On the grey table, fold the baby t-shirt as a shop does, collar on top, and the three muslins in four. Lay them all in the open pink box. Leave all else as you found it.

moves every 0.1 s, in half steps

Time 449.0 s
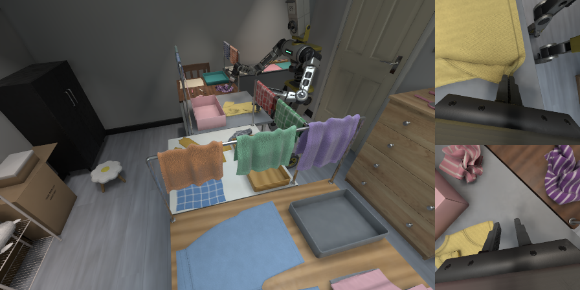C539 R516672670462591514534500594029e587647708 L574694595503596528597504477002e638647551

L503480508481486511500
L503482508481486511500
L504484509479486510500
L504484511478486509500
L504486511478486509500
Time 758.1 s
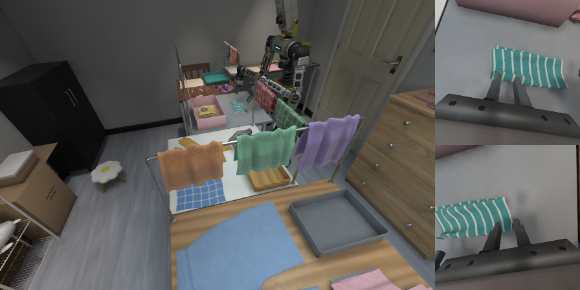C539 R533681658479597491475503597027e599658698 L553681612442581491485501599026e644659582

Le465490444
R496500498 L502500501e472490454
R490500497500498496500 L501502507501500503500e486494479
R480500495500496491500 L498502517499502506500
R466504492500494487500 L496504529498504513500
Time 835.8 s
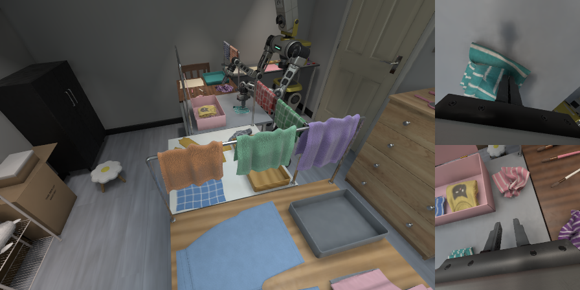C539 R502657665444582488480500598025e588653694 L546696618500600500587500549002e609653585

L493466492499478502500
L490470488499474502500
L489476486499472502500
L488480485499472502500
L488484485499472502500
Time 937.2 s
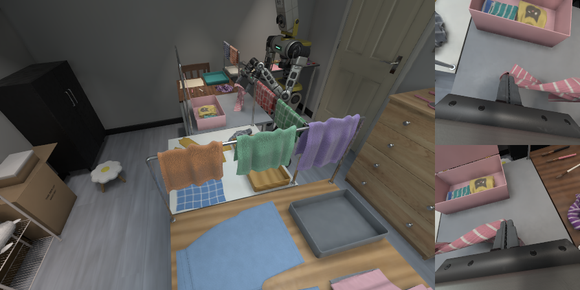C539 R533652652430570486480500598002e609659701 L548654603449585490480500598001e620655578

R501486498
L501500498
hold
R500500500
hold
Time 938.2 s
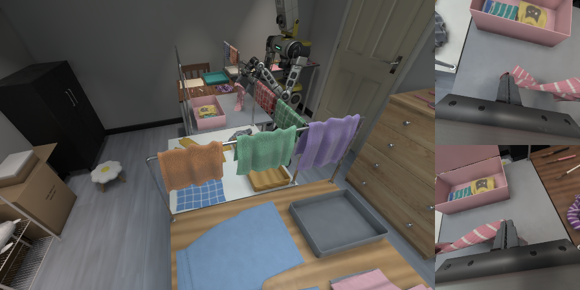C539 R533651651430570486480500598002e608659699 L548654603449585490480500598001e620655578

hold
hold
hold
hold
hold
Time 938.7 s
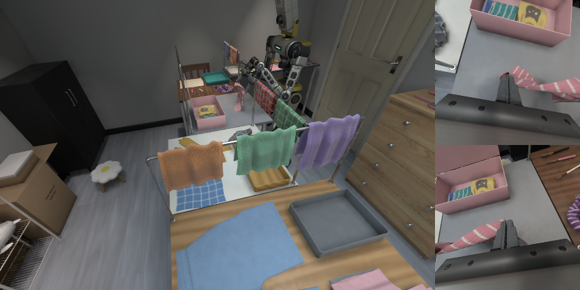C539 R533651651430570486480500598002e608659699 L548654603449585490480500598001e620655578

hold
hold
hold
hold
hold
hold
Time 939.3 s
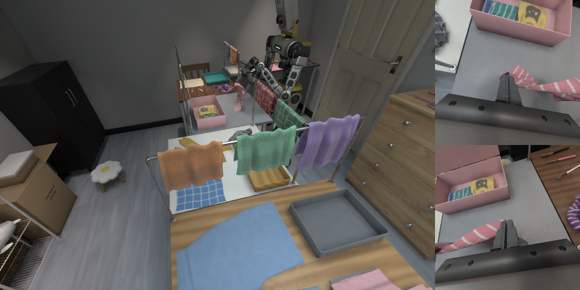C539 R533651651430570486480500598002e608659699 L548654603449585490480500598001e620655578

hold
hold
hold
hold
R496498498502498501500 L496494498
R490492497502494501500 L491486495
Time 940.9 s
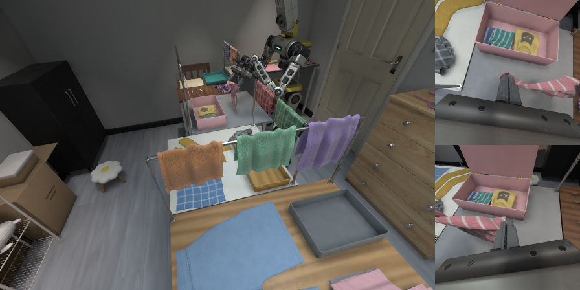C539 R515643642432561459441488580002e591655706 L531638595445582489480500598001e602644569

R465500489504476511500 L465490485
R468500488504474511500 L466492483
R470500489502474510500 L464494482
R469500491502476510500 L464496482
R471500494502478510500 L468496484499500502500
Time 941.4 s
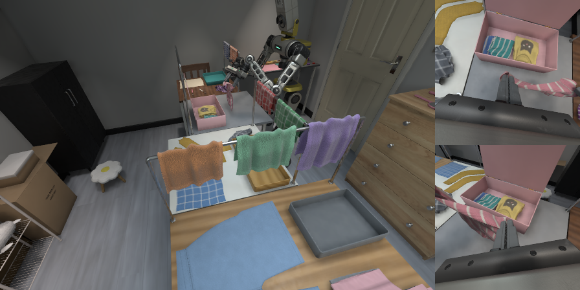C539 R507642639438555444425481564002e584651712 L521636591444582489480500598001e597641569

R475500496500482509500 L473498486
R483502498501486507500 L481500488
R490502502502492505500 L488500492
L495500493
R498502504
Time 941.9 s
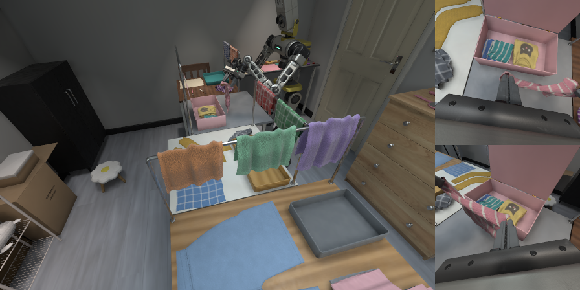C539 R504642638441552439421477557002e581649715 L517636590444582489480499598001e595639569

hold
hold
R498502504
hold
hold
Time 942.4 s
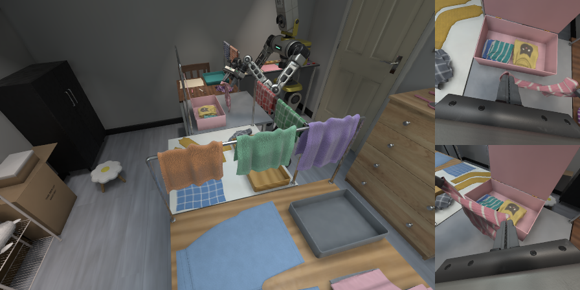C539 R503642638441552439421477557002e581649715 L517636590443582489480499598001e595639569

hold
hold
hold
hold
hold
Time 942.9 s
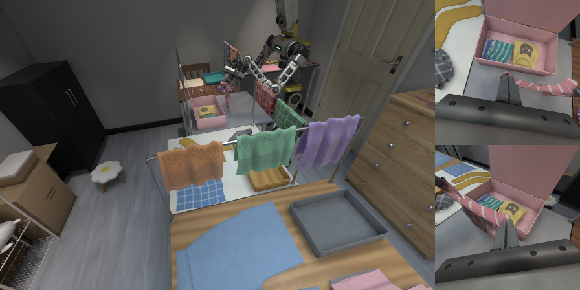C539 R503642638441552439421477557002e581649715 L517636590443582489480499598001e595639569

hold
hold
hold
hold
hold
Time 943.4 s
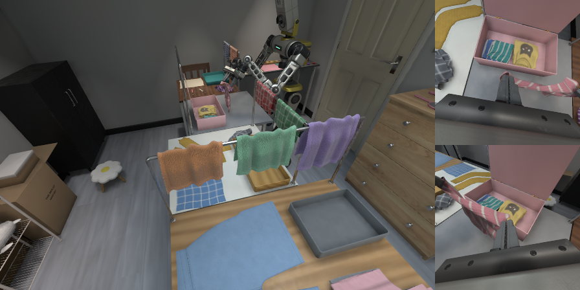C539 R503642638441552439421477557002e581649715 L517636590443582489480499598001e595639569

hold
hold
hold
hold
R498510504 L499506497
R496520503 L499514497
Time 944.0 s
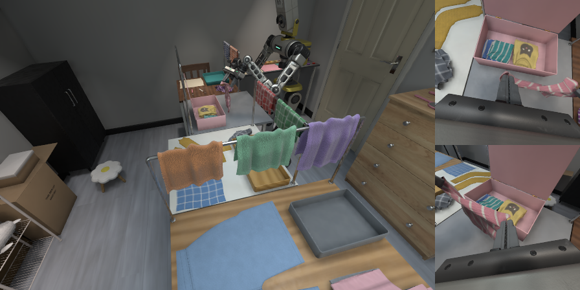C539 R503643637441552439421477557002e581649715 L517637590443582489480499598001e595639569

R494532504 L498524499
R494540504 L496530498
R496544503 L499532497
R499540502501500498500 L504530493
R512532490 L517526484
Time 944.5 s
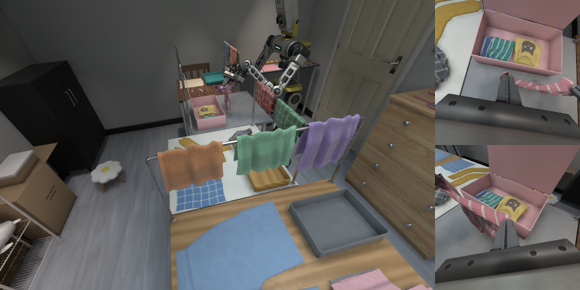C539 R503653637441552438421478557002e584651715 L517644589443582489480499598001e599642569

R528524480 L531522475
R537518481 L540518473
R541514485 L543514477498498499500
R545514491503502499500 L546512485
R548514498505500498500 L549512491499500497500
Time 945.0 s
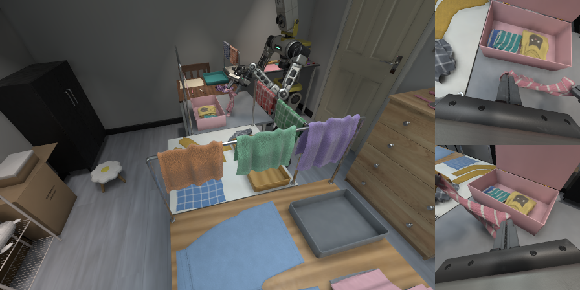C539 R514657632441553439421478557002e592654713 L528648585444582489480499598001e609646564

R547512504504500497500 L549512496
R545512509504502497500 L548514502497498496500
R542514510504504496500 L545514505498498495500
R538514510504506496500 L538512504
R527512509505506498500 L529510501
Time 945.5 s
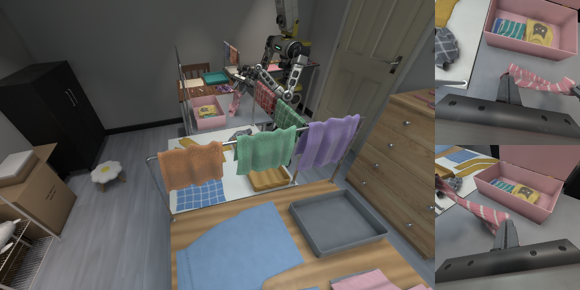C539 R525660634442556441421479558002e601657715 L539651586446583489480500598001e617649562

R515508505 L518508500
R507504504 L509504500
hold
hold
hold
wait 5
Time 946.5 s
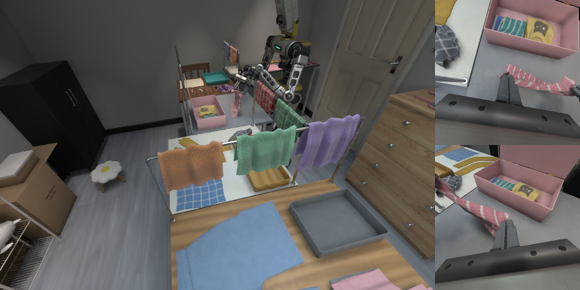C539 R526660634441557442422478558002e603657715 L541652587446583489480500598001e619650562

Re494498508
Re481492520
Re475488528
R502504505501502498500 L505504498499500497500
R510510507503504495500 L512508499
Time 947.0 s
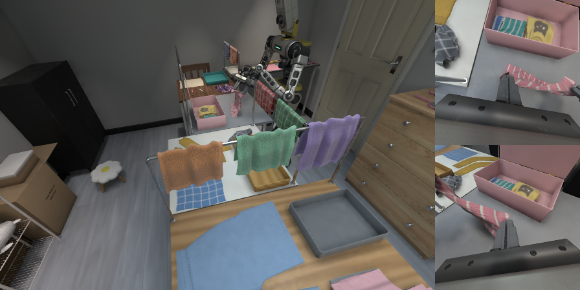C539 R527660634441557442422478559002e599656719 L541652587447584489480500598001e619650562

R522516509506508492500 L522514500500500496500
R533524510509510491500 L532522503500500491500
R538528513511512488500 L538528506501498489500
R540530514510516485500 L541530507501498489500
R540530514510516485500 L542530506501500489500
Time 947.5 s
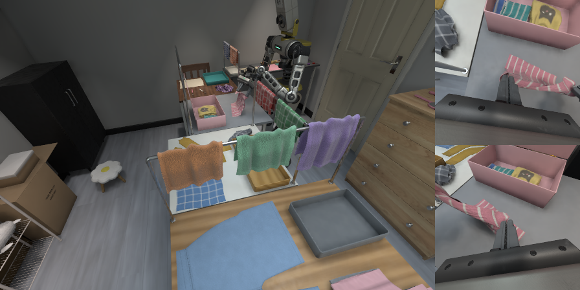C539 R535666636442566452426482565002e606658716 L549658589453588491479499598001e625651563

R540530514510516485500 L540532505500500487500
R538528513511518483500 L536532505500500487500e525502495
R537528512511520483500 L536532505502500487500e525500495
R536528509509520482500 L534532504502500487500
R536526509509518482500e510504485 L532532503502500487500
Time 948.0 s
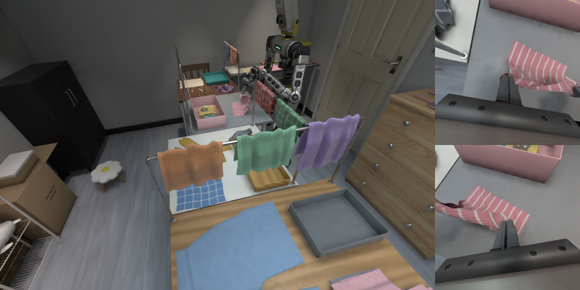C539 R545673638447578466435488575002e614659710 L558666591463592493480499598001e632652562

R533524510509518482500e503502490 L529530504502500487500
R530522511508518484500e500500491 L528528503501500489500
R525518508505514487500e495500497 L521522502499500493500
R517512506505510491500e490500502 L513516500498500495500
R509508505e493500501 L507508499
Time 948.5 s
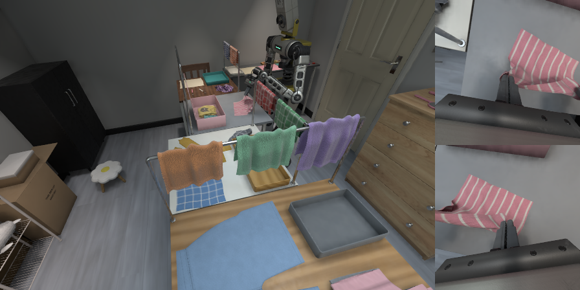C539 R553678640454586477444492582002e613659709 L564673592470595494480500598001e636653563

L504504500499500497500
R501502503501500498500 L503502499
hold
hold
R504504504501504498500e496498503 L498500499
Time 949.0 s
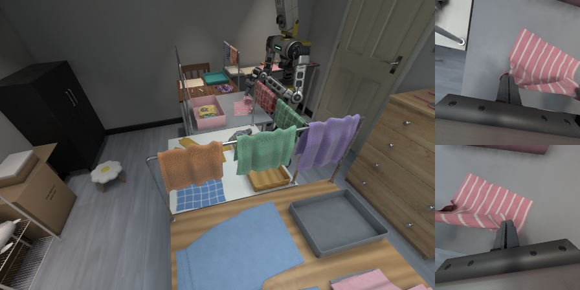C539 R553679640455586477444492582002e613659709 L565673592471596494480500598001e636653563

R508508506503506495500e494498504 L496500500500502500500
R513512509505510491500e498500499 L487500503499504502500
R517516511503514490500e500500500 L479500503499506502500
R515518510503516490500e502500501 L471502503499506502500
R509516509502518492500e497500501 L467502503498506504500
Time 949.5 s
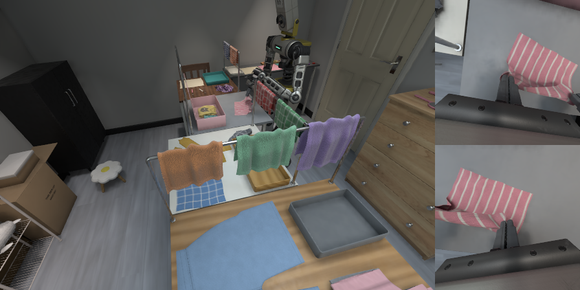C539 R556682642459590483452494587002e612659709 L560673592470595495483500599001e633653563

R499512506499518497500e497500501 L459504502497508505500
R490512506497516501500 L454506502499508506500
R484510505496514503500 L454508502499506506500
R480510503496516504500 L453512501498506508500
R477510502495516506500 L453516499498508508500
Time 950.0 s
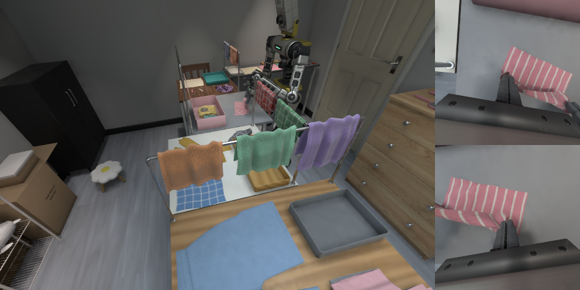C539 R553684643456589486465497594002e612659709 L548675593464593496489500599001e626652564

R474510503495516509500 L455518500498508508500
R473510504495514511500 L457522501499506506500
R472510506495512511500 L460526500499506506500
R470512505496510512500 L462528501499506506500
R471516503498508513500 L464528500499504506500
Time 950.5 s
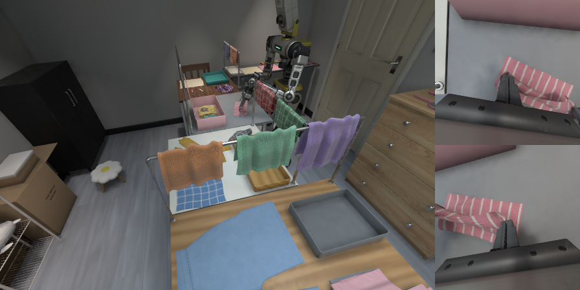C539 R545687643446583487477500597002e613659709 L536681593459591498495500600001e622652565

R476516503499506511500 L469528500499502506500
R480514503498504508500 L475528501
R485510504499504506500 L482520500498502504500
R489508504500502504500 L489512499
L496508498
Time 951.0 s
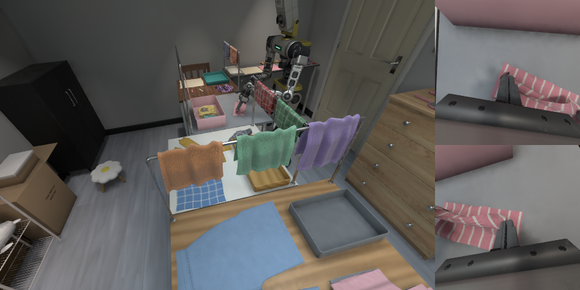C539 R540690643440579488480500598002e613659709 L530687593456590499497500600001e620652567

hold
hold
hold
R506500501 L504496497
R512496499501500498500 L511490496
R521494497503500495500e495500502 L521484495499500497500
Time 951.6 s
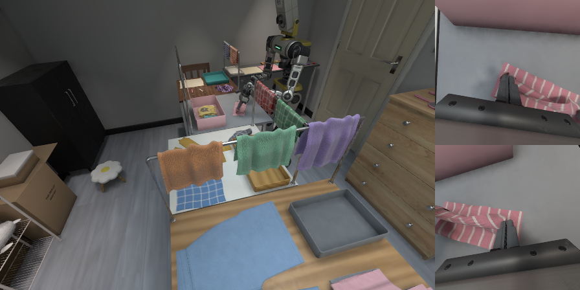C539 R541690643440579487480500598002e613659709 L531686593456590499497500600001e620652567

R529492497502502492500e492500503 L528478494500500496500
R534490495503502490500e490500502 L535474493500500496500
R539490493504500488500e487498500 L542474492498500495500
R539492493504500488500e491500495 L545476491498500495500
R537494494502500487500e491500495 L547480490499500493500
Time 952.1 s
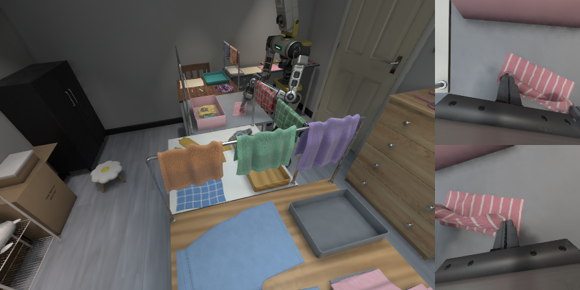C539 R550687641447584490480500598002e611659709 L541679592460592499497500600001e625651563

R537494494503500486500e484498496 L550484490499500493500
R534494495505500485500e487498491 L551486492498500495500
R537498494504500484500e489500490 L552490490499500493500
R537500494503500486500e494500490 L552498490499500493500
R536504496503500486500e492500494 L552508490499500493500
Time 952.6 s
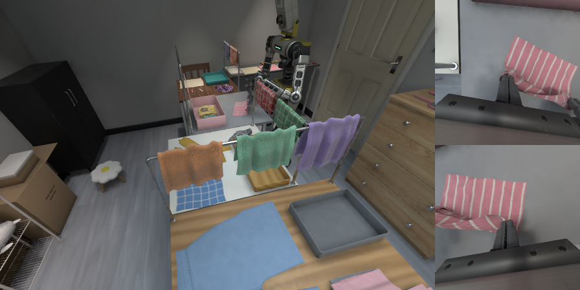C539 R560686639458591492480500598002e608659708 L554676590466594499497500600001e633651559

R538508497504502484500e487498495 L550516490499500493500
R536514496505500485500e491498495 L547524490499500493500
R531516496505500487500e493498496 L542528492499500493500
R529518497502500487500e493500501 L538530492499500493500
R522518500503500490500e494500504 L530530493501500494500
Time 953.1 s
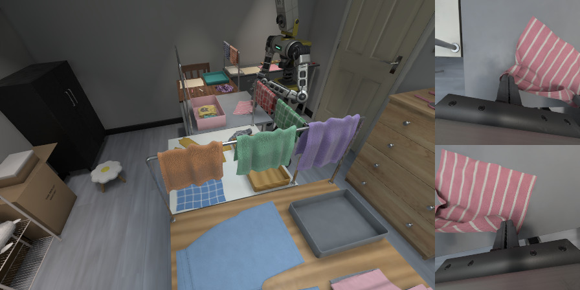C539 R569689638470595494480500598002e605659707 L566682588472596499497500600001e643650556

R515514501502500492500e497500501 L521524495
R509510500e501500498 L513516497
Re501500498 L505508498498500499500
hold
hold
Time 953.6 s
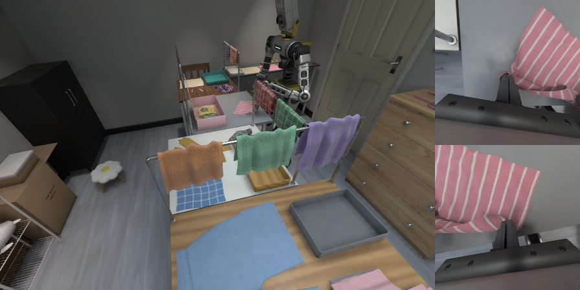C539 R571691638474596495480500598002e605659707 L569686587474596499497500600001e646649556

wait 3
R502500501502502501500 L498496499
L493492501
R499498502499504502500 L486484502499504502500
R496496503500506504500 L479478505499506502500
R497494501499506506500e496498503 L473476509499506502500
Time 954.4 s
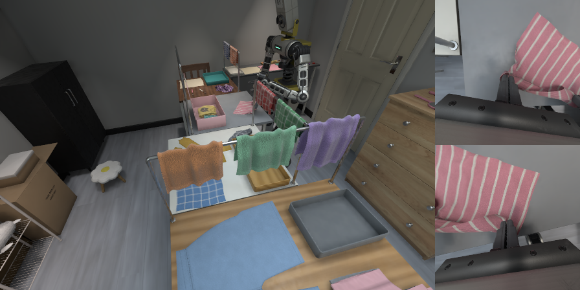C539 R571690638472596495483500599002e606659707 L566683588473596500499500600001e643650556

R497494501499506506500 L465476511499508502500
R494496504501506507500 L460480513498508504500
R491498504500506509500e496498504 L456484516499508506500
R489498504498508508500e495498506 L456488516501508507500
R486498506498508508500 L455492518501510507500
